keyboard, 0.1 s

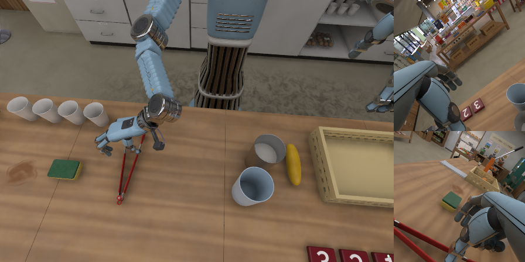R -238 597 236, 0 99 -17, -100 0 -2, 78, tips 16 42 127, 26 136 128, 6 136 127, -9 63 72, -20 61 63. L 322 262 255, 0 100 0, 8 0 100, 108, tips 16 -23 126, 25 -155 127, 6 -155 127, -11 -156 122, -28 -156 103. Camera 700, 1 89 46, 100 -2 0

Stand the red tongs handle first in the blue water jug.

R> f5
